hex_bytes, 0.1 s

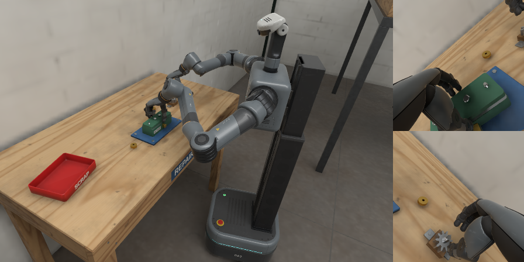R -96 661 1393, 0 100 0, -95 0 31, 36, tips 17 21 124, 26 73 125, 6 73 125, -13 40 66. L -156 682 1113, 1 100 -1, 88 -1 -48, 62, tips 17 -7 124, 27 -87 125, 6 -84 125, -13 -40 67. Camera 1634, 4 56 83, 100 -7 0

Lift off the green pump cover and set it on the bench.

800800800800800800A0A8008008008008008008008008008008008008028008078008008006D27FA7F38007FF80E800800812800800800800
